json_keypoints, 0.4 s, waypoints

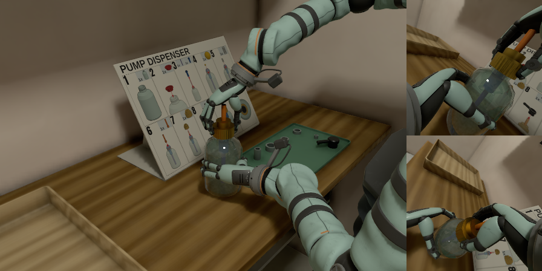R 485 49 164, -1 -1 -100, 63 77 -1, 42, tips 11 10 104, 20 65 105, 5 64 105. L 478 60 79, 79 -57 -24, -58 -81 0, 81, tips 13 14 101, 18 -81 106, 4 -81 106. Base. Camera 44 629 513, 58 -68 -45, -76 -64 -2
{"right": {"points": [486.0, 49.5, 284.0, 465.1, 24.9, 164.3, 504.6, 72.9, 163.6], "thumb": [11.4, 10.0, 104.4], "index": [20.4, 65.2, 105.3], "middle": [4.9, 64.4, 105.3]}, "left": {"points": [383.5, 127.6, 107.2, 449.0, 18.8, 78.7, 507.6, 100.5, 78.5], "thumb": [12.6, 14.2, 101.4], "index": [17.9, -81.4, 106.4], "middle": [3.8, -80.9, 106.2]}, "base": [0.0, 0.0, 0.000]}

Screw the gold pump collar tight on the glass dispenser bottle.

{"right": {"points": [486.2, 46.8, 283.3, 461.6, 46.0, 163.5, 509.2, 48.9, 163.1], "thumb": [14.4, 35.1, 99.3], "index": [19.1, 50.9, 103.0], "middle": [5.0, 50.9, 101.8]}, "left": {"points": [384.2, 127.6, 107.6, 453.2, 24.0, 78.2, 504.6, 95.7, 78.7], "thumb": [12.0, 1.5, 103.6], "index": [17.1, -61.2, 108.0], "middle": [3.7, -69.7, 105.6]}, "base": [-0.2, -0.2, 0.000]}
